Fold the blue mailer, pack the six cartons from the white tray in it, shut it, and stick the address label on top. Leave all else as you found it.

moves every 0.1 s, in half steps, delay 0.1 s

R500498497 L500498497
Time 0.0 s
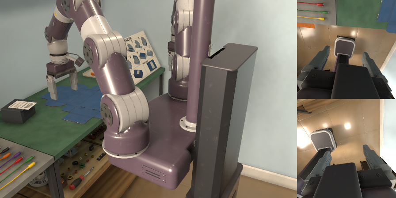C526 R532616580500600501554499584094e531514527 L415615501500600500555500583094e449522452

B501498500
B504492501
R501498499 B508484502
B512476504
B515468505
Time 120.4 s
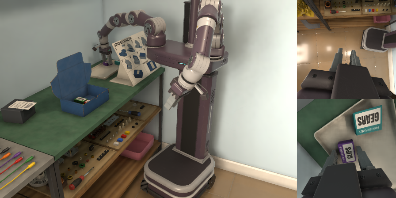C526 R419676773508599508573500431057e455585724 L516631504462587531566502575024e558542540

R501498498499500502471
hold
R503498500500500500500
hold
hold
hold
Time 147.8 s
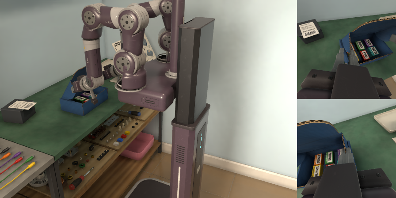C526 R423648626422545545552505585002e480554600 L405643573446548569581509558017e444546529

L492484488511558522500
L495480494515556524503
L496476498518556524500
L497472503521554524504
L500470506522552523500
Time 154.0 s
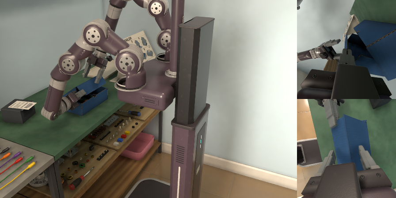C526 R418642600461588472414477546069e474529609 L415649580546499589435567535002e419589523

R501510502501502502486
hold
L503498500498500501514
L501498502498500501512
hold
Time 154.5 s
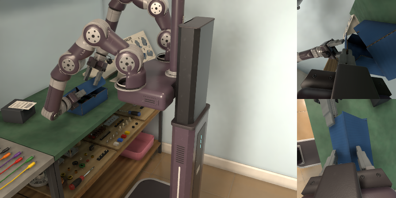C526 R418645600460588474415476547055e472532609 L415649580546499589435567535016e419589523

hold
L499498496
L487498469
L470498447498500504500
R500500500 L446498459490504519500
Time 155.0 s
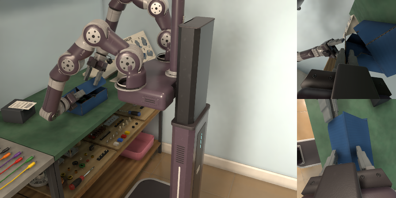C526 R418645600461588473415476547055e472532609 L413649576546500589434567534014e419588521

L427496489483510536500
R498502501500500503500 L418498518478514548500
R500504503 L416502538475516553500
R500504503503500503500 L417502545473514555500
L417504545473514555500
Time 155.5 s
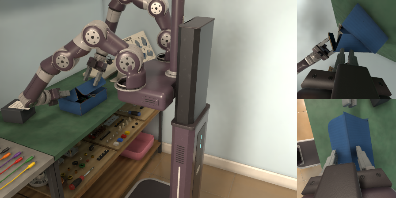C526 R417645600460588473415475547055e472533610 L393650577550532581417545533014e414585522

L423506548474514556500
R503502500500500503500 L433510557476514555500
R501504502 L450518574476512555500
L470528591474512556500
R500502503501500502497 L488536608474512556500
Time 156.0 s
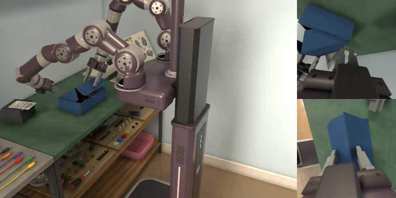C526 R417646600459587474416474547055e473534609 L377653590537565566409513539014e413581534

R500502500503500503500 L504542615475512551500
R500502500 L527550611482508537500
R500502500 L545554598491504523500
L535536562
L517514523
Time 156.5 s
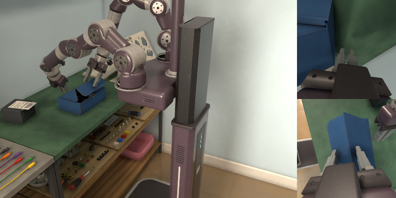C526 R417646601458587475416472546053e473534609 L381666619514586549413487548014e421583553

R500500500501500502500
hold
hold
R497498500495500494505 L507500502
R494498502490498485509 L511500504
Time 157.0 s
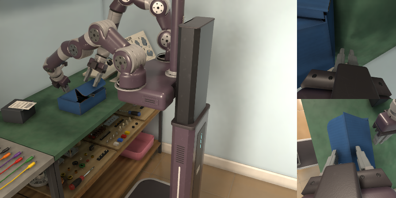C526 R417646601458587475416472546053e473535609 L382667620513586550413486547014e422584555

R493498504489498481500 L512500505
R493498504491500484495 L511500504
R494500502501500502500 L510500502
R497504503511500522494
R498506501516500531500
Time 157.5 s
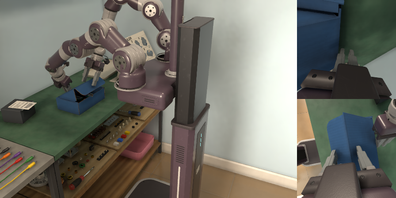C526 R415646602467589470413484547057e467534612 L384667621513586550413486547014e424583556

R498508504517500533496
R497508503519500531500
R497508503519500531495
R497508503517500533500
R498508501517500533494
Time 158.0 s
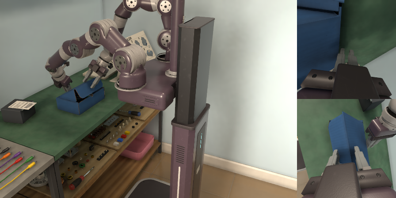C526 R414648602440579484423451541045e480541607 L384667621513586550413486548013e424583556

R498508501517502533500e527540485
R498510501518502530500e506534489 Le500500500
R500518500516500528500
R506526498515500527504e481544493
R510526497509500516500e472532495
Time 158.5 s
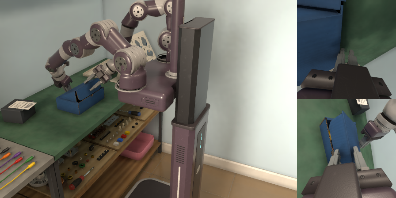C526 R414651603421561494440427532040e486551603 L384667621513586550413486547013e423583556

R515526495501500502504e475518498
R515516493492500488500e481494503 Le500504500
R515506490488500476504
R518502490484500469500
R516500491484500469504
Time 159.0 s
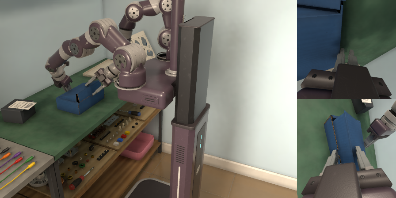C526 R416655601423564493438429534053e481553603 L384667621513586550413486547014e423582556

R515498493484500469500
R512496492484500469503
R513496494484500469500
R512498495484500472500
R510512494488500476500
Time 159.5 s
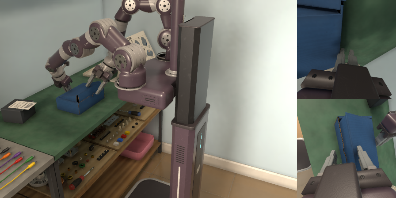C526 R420655600446582481421457543060e478544606 L384667621513586550413486547014e424583556

R510524494489500481500
R509526495492500488500
R506520498496500493500
R503510497
R503504497
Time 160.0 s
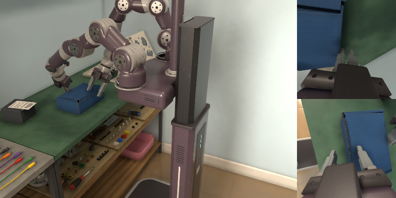C526 R421660599456587476416471546060e470544609 L384667621513586550413486547014e424583556

hold
hold
R496508501499498498500 L493452482500492500500
R493514504497498497500 L486410462500484497500
R493514504499498498500 L487406432503466495500
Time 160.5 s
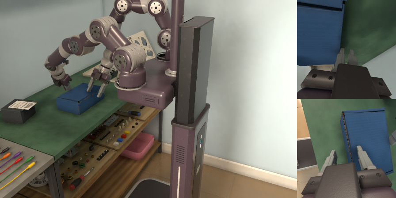C526 R421661599457587475416471545060e469545609 L383661619511586550411486544014e424580555

R498514501 L496438406503450492500
R500512500500500500500 L499454395504442489500
R502510499 L499462401504442486500
L496470416508444485500
L494480434514444485500
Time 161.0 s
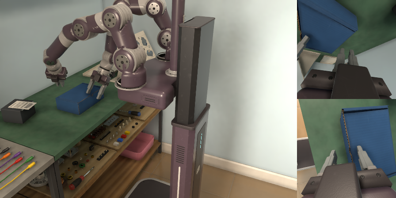C526 R420664600457587474415472545060e466548610 L381647598496583555400492505014e433559539

R502496499 L490486448518444484500
R500484500497500497484 L489490457520446483500
R491478502493500492500 L489492462523448483500
R485478507491502487484 L490494467524448485500
R479480510488502484500 L488496471524446485500
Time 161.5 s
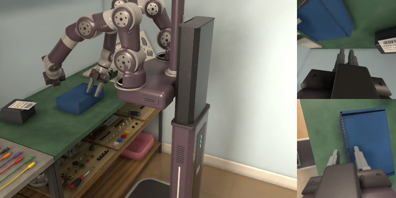C526 R418661600461588472414476546031e465546611 L378644584477575562413512453014e440555530

R478480511488502484484 L488498474524448485500
R479480513487502485500 L488500476525448486500
R479480513487502485488 L487500479527450485500
R477478522490502485500 L489502481529450485500
R475478535491500487500 L489502481531450487503
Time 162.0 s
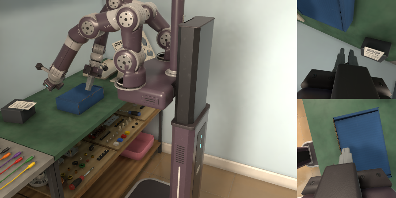C526 R413657603472589464413492549000e459543616 L375644579459566563442534426014e443554527

R475480548496500493500 L487506479532452485500
R477482559502498496500 L486506480534452484504
R477482562 L486508480535452486500
R477482562502498499500 L486508480536454487500
R477482562502498499500 L487510479538456489500
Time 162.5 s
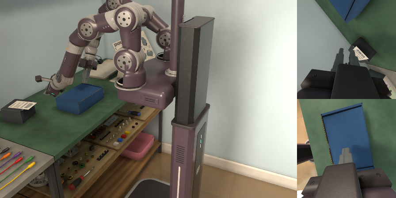C526 R406651617479590461412500548000e458544623 L370646573439554557488565425019e442555527

R479484558503498500500 L487512479539456490505
R486488536503498500500 L487514479541456489500
R496494514e500506503 L486516480542458490504e446512526
Re502502499 L486516480543460492500e435514529
L486520478543460492504e460528524
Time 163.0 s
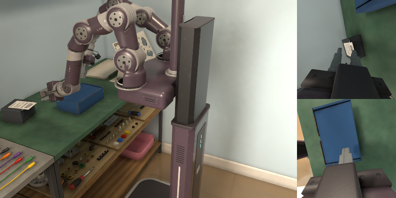C526 R402649627480591462412500547000e458547629 L366650568423543548520587455028e436560530

L486520480546460492500
L490518482543464495500
L495510488527478498500
hold
hold
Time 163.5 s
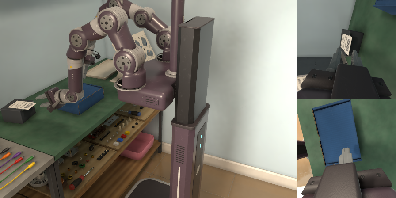C526 R402649627480591463412500547000e458547628 L363654563413534537533594492032e430568535

L501496502500500500500
L497502503503500503500
L468522509503500516500
L441544514505500527497
L439538515505500525500
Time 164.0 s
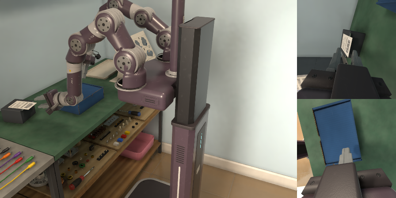C526 R402649627480591463412500547000e458547628 L358657565411527537526596494032e428573535

L454518514503500516500
L475500508
L494496502500500503471
R504498499
hold
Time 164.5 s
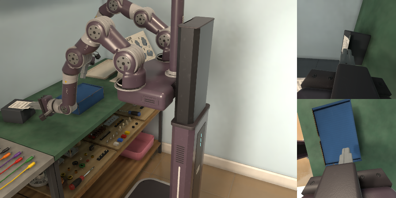C526 R402649627480591463412500547000e458547628 L349661567409517538516599496001e424587536

hold
hold
hold
hold
hold
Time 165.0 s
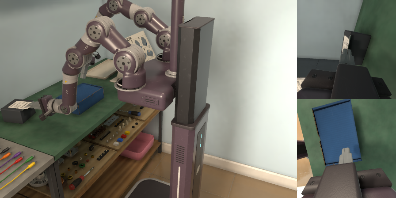C526 R402649627480591463412500547000e458548628 L349661567409516538516599496000e424587536

L506482500499500496500
L510460499499500493500
L524428500498502491500
L542406503498502491500
L570424527499506493500
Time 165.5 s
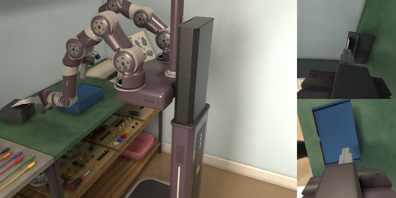C526 R402649627480591462412500547000e458547628 L353651567410522538521598495000e426577536

L594458554499510493500
Re500502500 L604484572499512496500e542464546
Re501502502 L607494579499514496500e541476554
L609498581499516496500
L609500581500516497500
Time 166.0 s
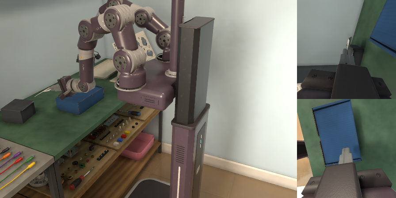C526 R402649627480591462412500547000e458548628 L377644582415528545527596491000e438561544

L609502581500514497500
L607504582499514496500
L607502585499516496500
L600502580499516496500
L566502549
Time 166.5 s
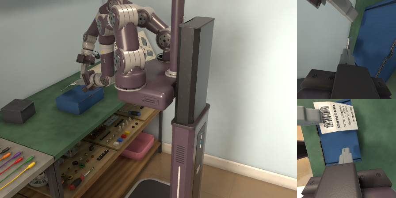C526 R402649627480591462412500547000e458548628 L402644600422531554528595487000e454559557

L527498519
hold
L499498498
R499498496 L500502497
R491502484 L503522495
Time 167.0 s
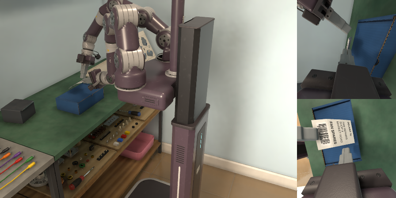C526 R402649627480591462412500547000e458548628 L410645607424532557529595485000e460559560

R484508469500498500500 L503542492502500499500
R479512463 L505548490
R479510463500498500500 L509542492
R479508463500498500500 L515538493
R480512462 L515534493e500534521
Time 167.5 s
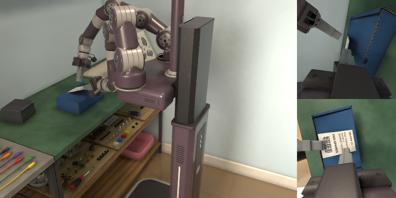C526 R397651619481591462411500545000e455550625 L411655605424532557529595486000e459567563

R479530457501498502500e492514488 L509522495e497522515
R479544454
R485542468
R494532484
R499518496
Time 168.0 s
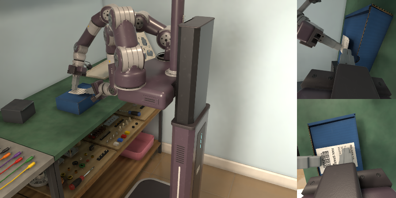C526 R392660610481591462410500544000e450558619 L413659604425532557529595486000e459572566

R502514499
hold
hold
R502512499499500498500 L503496497500500500514
L502492499500500500513
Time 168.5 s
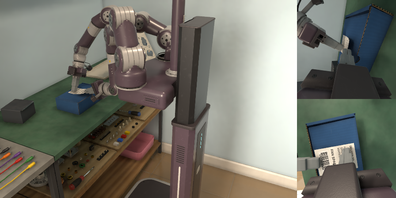C526 R392661610481591462410499544000e449559619 L413659605424532557529595486000e459572566

L502492499
L502494499
L512494492
R504510499 L521490485
R507498496 L526488481
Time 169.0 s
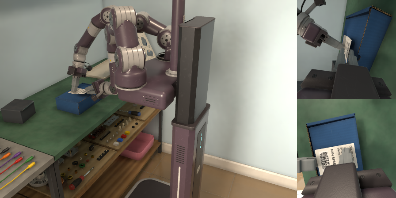C526 R392661610481590462410500544000e449559619 L415657603424532557529595485013e460571565

R515488493 L523486478500502500508
R537486482 L508482467499508498500
R554492474e510474494 L495474457499514496516e458466476
R543508479 L483474449496516493500
R518516490 L477476449495518494508
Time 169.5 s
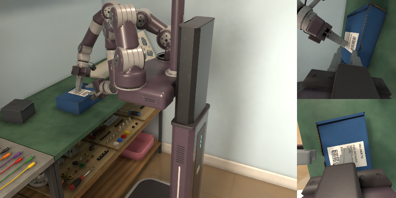C526 R398660607481590462410500544000e452554618 L417653596428534561530594483029e459565562

R503514497 L474478451495520494500
R500504500 L472480453495520494507
R504494499 L470482452493520492500
R513484494 L468484454493520492508
R535486483 L468482454492522494500
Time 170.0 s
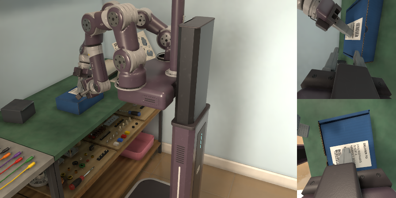C526 R401661606481591462410500544000e452554618 L410648583444543571533590472052e442555545

R554496474 L470482452493522495508
R544510481 L471482451492522494500
R519518492 L471484454493520492500
R504516499 L480492470495512494500
hold
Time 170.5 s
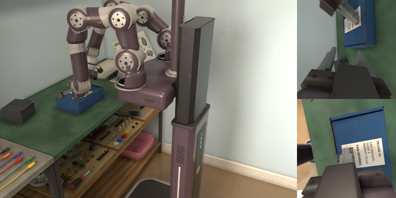C526 R409661602481591462410500544000e454550616 L403644572459549577532587462060e432547525

R500506500
hold
L501498502
hold
R500504500
R500496500
R501486504500500500514
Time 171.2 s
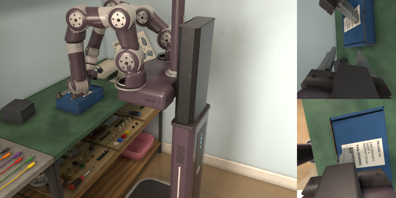C526 R409661602481591462410500544000e454550616 L401644571461551577533586460060e432546524

R507466518
R517448538501500502531
R524436559
R530428572500500500523
R531424579
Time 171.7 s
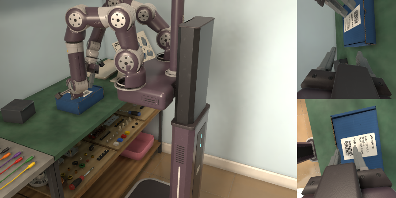C526 R411654607481591462410499544037e459542619 L401644571461551577533586460060e432546524

R528430573
R519454547
R510482518
hold
hold
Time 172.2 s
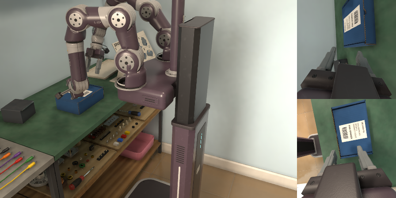C526 R417639623481591462410499544060e468533626 L401644571461551577533586460060e432546524

hold
hold
hold
hold
hold
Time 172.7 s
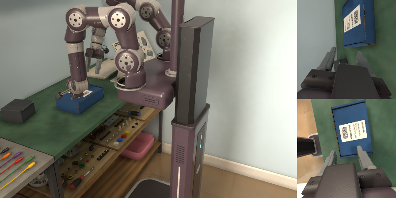C526 R417639623481591462410500544060e468534626 L401644571461551577533586460060e432546524

hold
hold
hold
hold
hold
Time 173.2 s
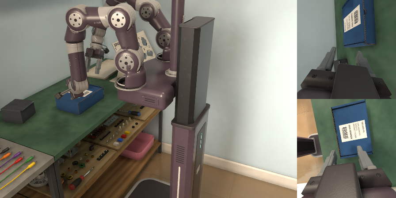C526 R417639623481591462410500544060e468534626 L401644571461551577533586460060e432546524

done
